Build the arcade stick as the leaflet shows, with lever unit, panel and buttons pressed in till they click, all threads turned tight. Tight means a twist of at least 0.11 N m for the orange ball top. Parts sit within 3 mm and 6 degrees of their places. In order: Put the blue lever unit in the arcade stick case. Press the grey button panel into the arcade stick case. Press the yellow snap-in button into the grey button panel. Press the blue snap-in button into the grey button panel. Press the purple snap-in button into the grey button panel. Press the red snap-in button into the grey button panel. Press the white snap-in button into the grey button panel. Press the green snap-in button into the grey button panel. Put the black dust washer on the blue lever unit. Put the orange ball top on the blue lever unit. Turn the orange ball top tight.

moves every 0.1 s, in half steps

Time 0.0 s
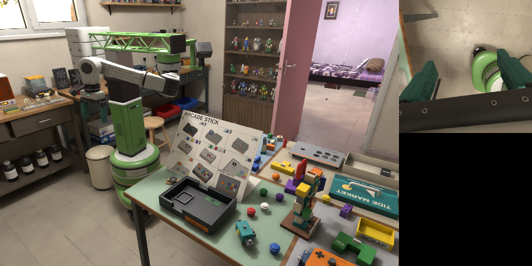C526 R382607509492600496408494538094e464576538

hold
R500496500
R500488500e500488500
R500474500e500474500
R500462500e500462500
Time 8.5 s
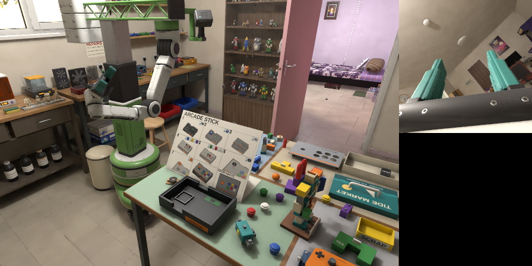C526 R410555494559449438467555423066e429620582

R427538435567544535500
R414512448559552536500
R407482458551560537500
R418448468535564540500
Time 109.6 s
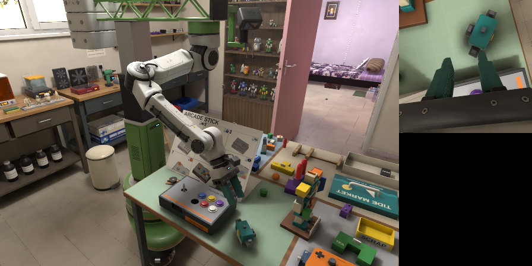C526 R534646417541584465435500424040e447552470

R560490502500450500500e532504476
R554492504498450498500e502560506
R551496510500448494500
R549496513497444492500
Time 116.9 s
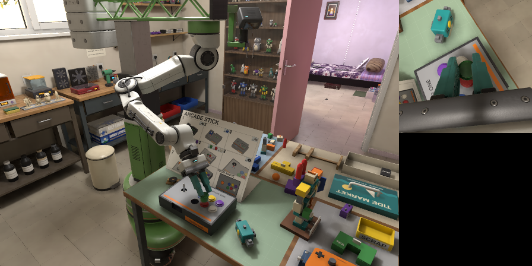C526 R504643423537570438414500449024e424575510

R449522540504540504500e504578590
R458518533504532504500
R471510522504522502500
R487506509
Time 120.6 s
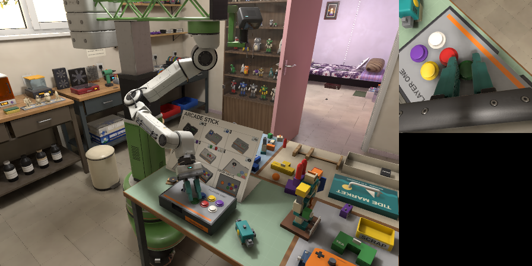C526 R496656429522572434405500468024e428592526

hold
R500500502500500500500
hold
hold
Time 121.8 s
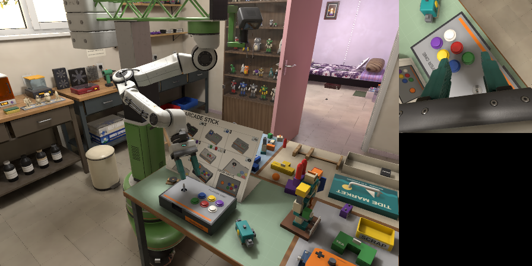C526 R491635440529576442411499454049e417569527

R458474585508478503500e472388552
R454490591506480504500e480390556
R455500593506478504500e489388543
R455512593508478503500
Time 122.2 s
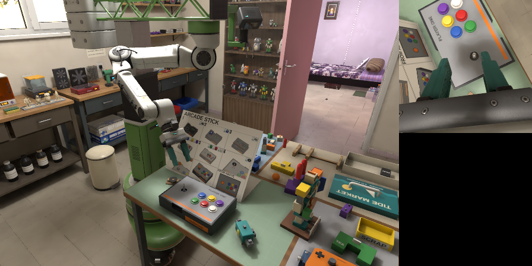C526 R482633458535580451419499441049e413546537

R454522589508480503500e506396504
R459546575506480504500e505458508
R466570559506480506500e498526526
R479578544504482506500e495566536
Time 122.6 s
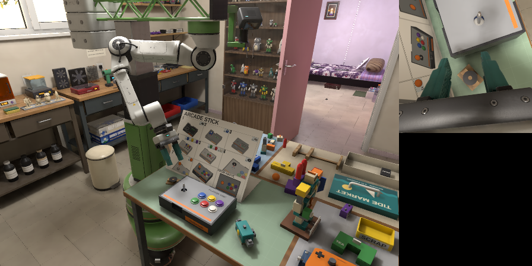C526 R474644473538583460428500430049e413536541

R488572531504484504500e498572530
R491554521504488504500
R493538515502492502500
R496518506500494502500
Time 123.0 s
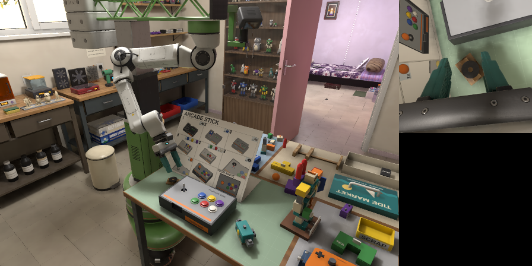C526 R473654477540585465434500425049e413548546

hold
R500500500
hold
hold
R498518498
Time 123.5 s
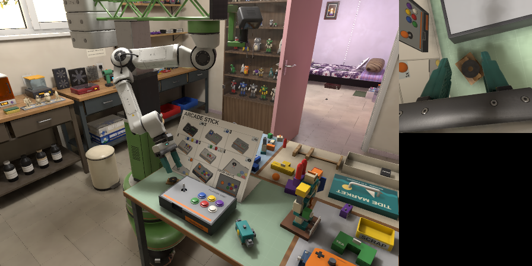C526 R473654477540585465434500424049e413548546

R496536496
R498548498
R498548498
R500540500
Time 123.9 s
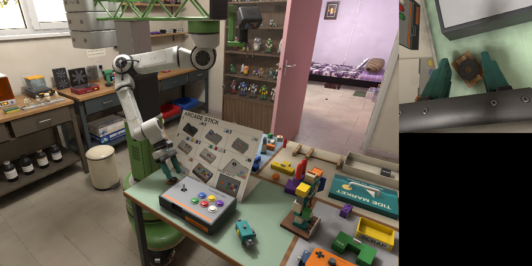C526 R472663477540585465435500424049e414557546

R500528500
R498514500
hold
hold
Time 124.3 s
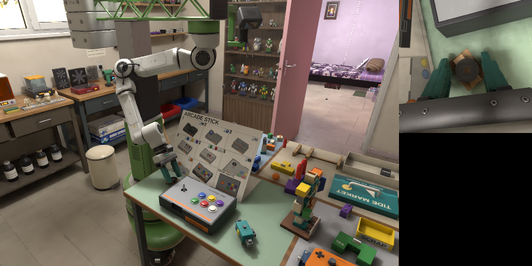C526 R472667477540585465434500424049e415560546

R500500500500500500497
hold
hold
R500498500
R500498500500500500497
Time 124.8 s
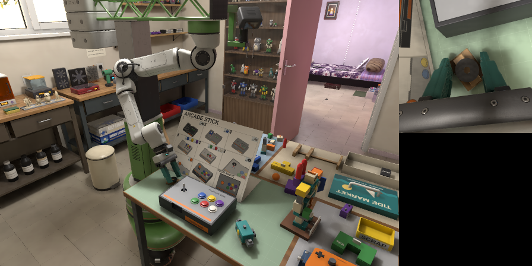C526 R472667477540585465434500424042e415560546

hold
R500500500500500500497
hold
R500500500500500500497
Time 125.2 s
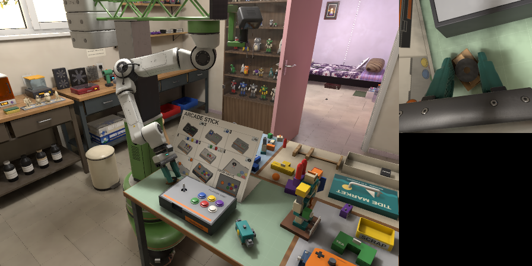C526 R472667477540585465435500424038e415560546

hold
R500500500500500500497
hold
R500500500500500500497
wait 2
R500480500
R500458498500504500500
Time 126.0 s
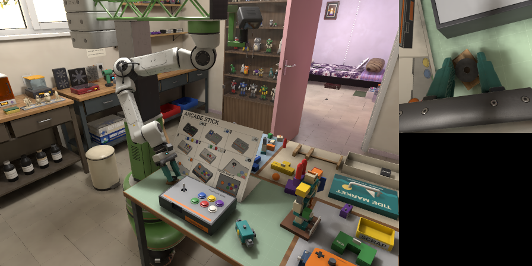C526 R472664476540585465434500425038e414559546

R495432486500514500500e490422473
R492418470500526500500e493422482
R484416451500536500500
R481428433500540500500e498474500
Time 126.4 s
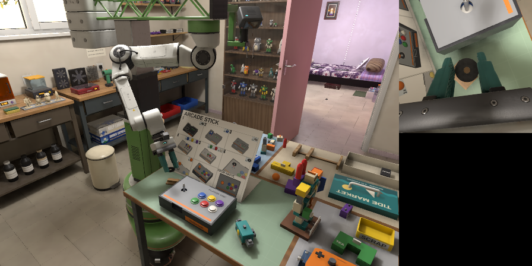C526 R470648469532585458421499439038e413545543

R484456417502540500500e500522494
R495478408500540498500e503564486
R528492418500542500500
R560498436500540500500
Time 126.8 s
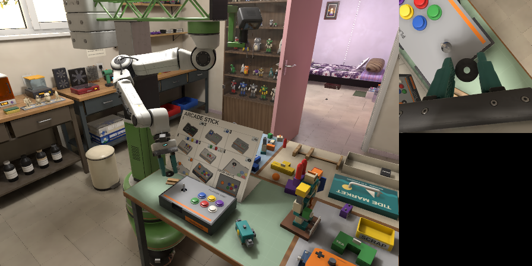C526 R472644452519585451407500464038e414556540

R573502451500538500500
R568506465500534500500
R549514479500526502500
R527520490500518502500
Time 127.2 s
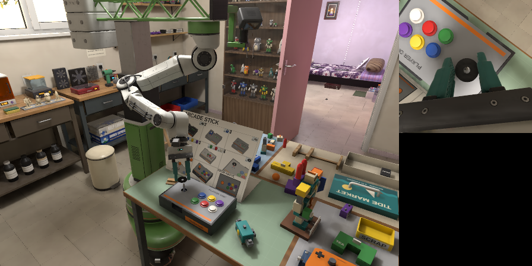C526 R484646445508585448401500485038e419577532

R510516497
hold
hold
hold
R500508502498500500500
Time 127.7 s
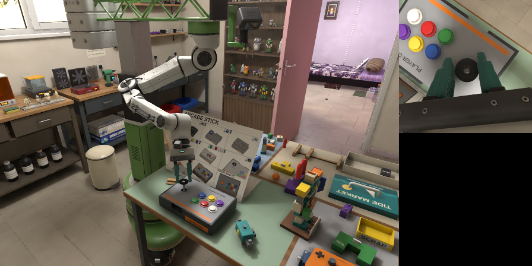C526 R485648445506585448401500487038e421580531

R500516502
R500518500
R500516500
R502514502
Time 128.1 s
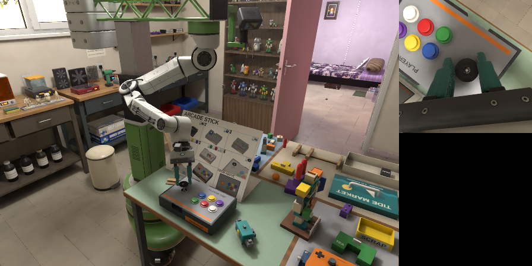C526 R485651445506585447401499487038e422582532

R500514502
R500514500
R500514500
R500514500
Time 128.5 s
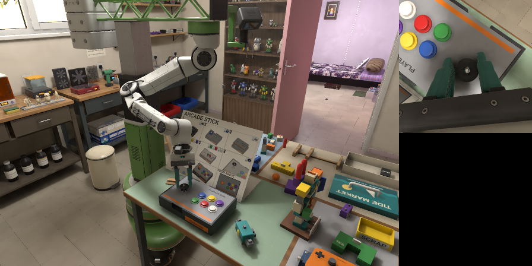C526 R485654445506584447401499487038e422584532

R500514500
R500514500
R500512500
hold
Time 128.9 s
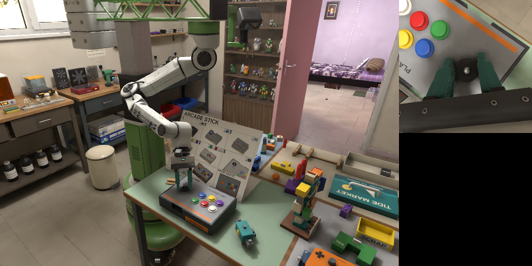C526 R485657445506585447401499487038e423585532

R500502500
hold
hold
R500500500500500500509
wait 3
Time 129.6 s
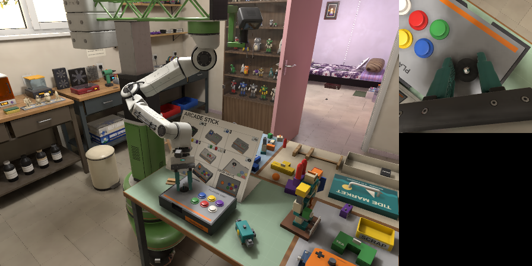C526 R485657445506585447401499487038e423586532

hold
hold
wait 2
R500488500
R500474500500500500504
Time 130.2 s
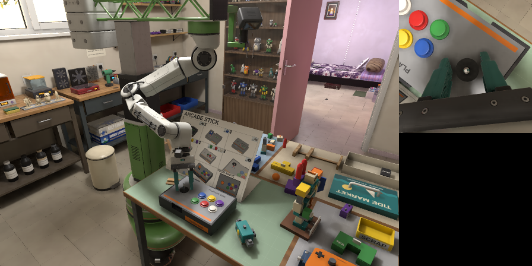C526 R485656445506585447401499487047e423585532

R504456500500494500500
R514442501498486498500
R534424502496466498500
R554410504496446498500
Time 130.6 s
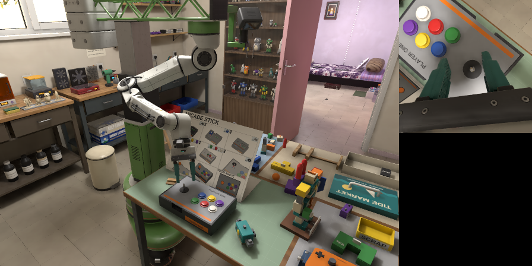C526 R488645446513584447403500476050e419576530

R567404505494434498500
R571404507494430496500
R571404509496428494500
R571404507495428492500
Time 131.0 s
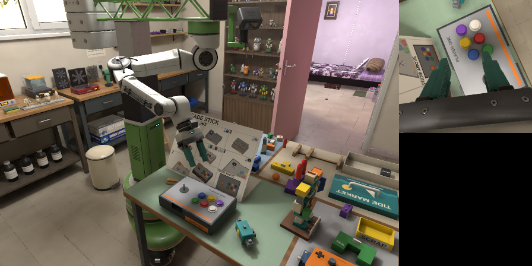C526 R502625447538582457426500433050e416550518

R571404507495428492500
R573406509495430492500
R577412511497432492500
R585420512500436494500e524524438
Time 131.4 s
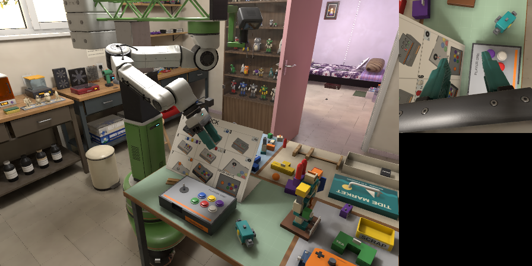C526 R517606449558579479467500406050e419540510

R593432511500442500500e540508411
R599444513500450504500
R603460511501460508500
R607474508499470510500
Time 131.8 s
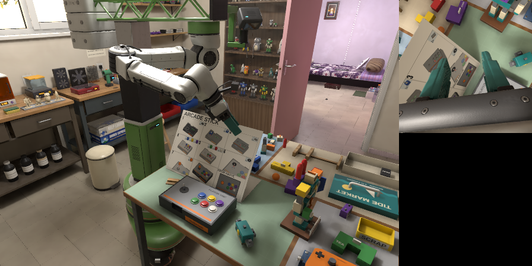C526 R537594452560580502503500400050e429538489

R609492504499480514500
R609502504499488516500
R609510504497494516500
R609514504497496516500
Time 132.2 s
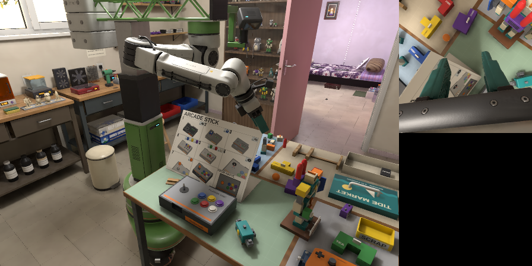C526 R560594452550587507514501401050e452529468

R606516502495498518500
R606518502495500520500
R603526507495502520500
R599536511497504520500
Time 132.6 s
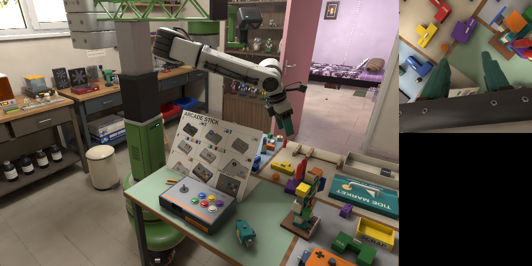C526 R582598453537593506514500401050e481522455

R588552520498510522500
R572568529498518522500
R547584537497526520500
R521594543497530518500
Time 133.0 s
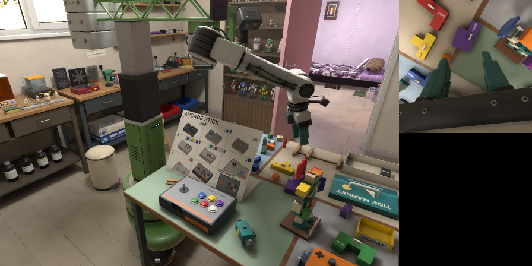C526 R597612459522598501502501400050e509523451

R497598546499532516500
R481598549501534514500
R471598548503536514500
R469596548503536512500
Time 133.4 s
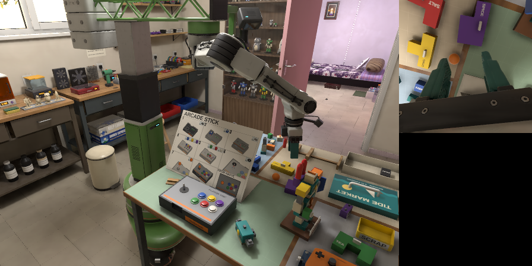C526 R595633469511599498478500402050e522529451

R467594548503534512500
R469590548503532512500
R475576540505528510500e520566501
R480560531504522506500e504562498
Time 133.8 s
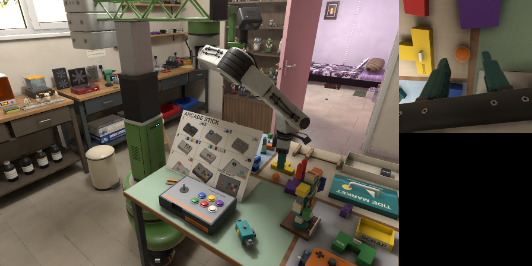C526 R589652478502600499457500410050e530540452

R485540521502516504500e500544500
R491524515500510504500
R496512506
hold
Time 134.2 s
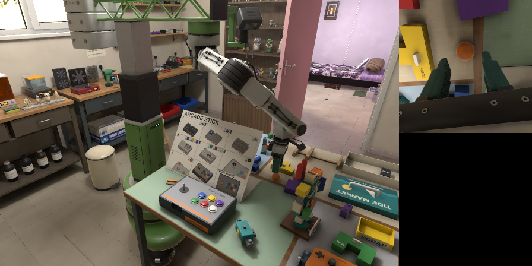C526 R587658481500600500449500414050e530547452

hold
hold
R500516502
R498534502
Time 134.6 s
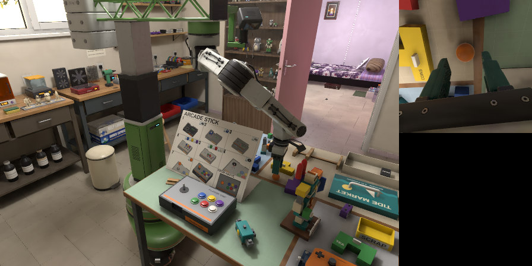C526 R587660481500600500449500414050e531548452

R498546502e496546502
R500546500e488558503
R500538500e488548503
R500526500
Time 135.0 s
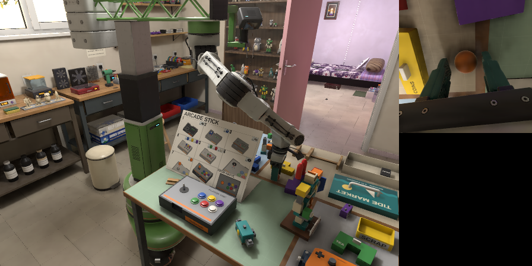C526 R587669482500600500449500414050e529558453

R500512500
hold
R500500500
R498500500500500500496
hold
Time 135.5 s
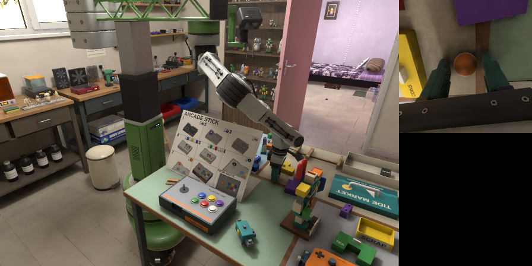C526 R587670481500600500449500414050e529559453

R500498500
R500498500500500500496
hold
R500500500500500500496
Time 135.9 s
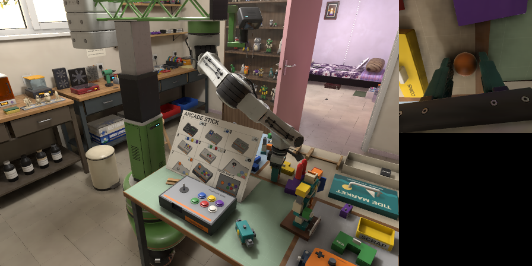C526 R587670482500600500449500414042e529559453

hold
R500500500500500500496
hold
R500498502500500500496
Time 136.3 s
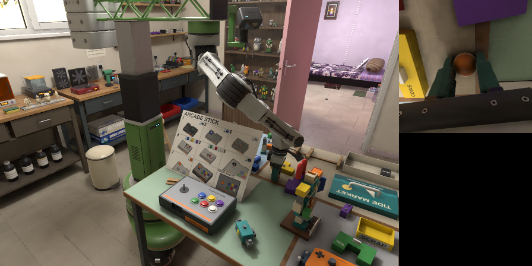C526 R587670481500600500449500414034e529559453

hold
R500498500
R500500500500500500496
hold
R500500500500500500505
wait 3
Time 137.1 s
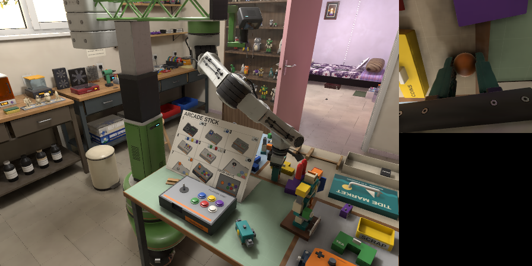C526 R587670481500600500449500414033e530559453

R500486500
R500470500
R500442500500492500500
R498418500500484500500
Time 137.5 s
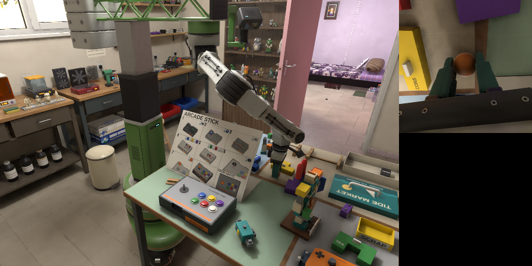C526 R587664482500600500451500413033e529555452

R498400500500476500500
R500392500500470500500
R500388500500466500500
R500386500502466502500
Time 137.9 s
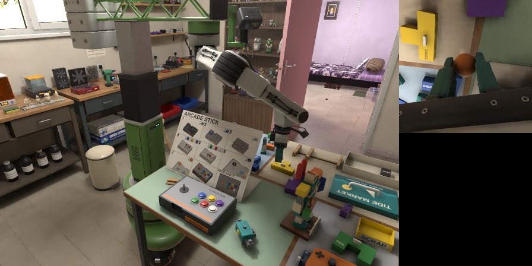C526 R587642481500600499470500405033e525538451

R498386498502466502500
R495388492500466500500
R491392483500466500500
R486396467500468500500
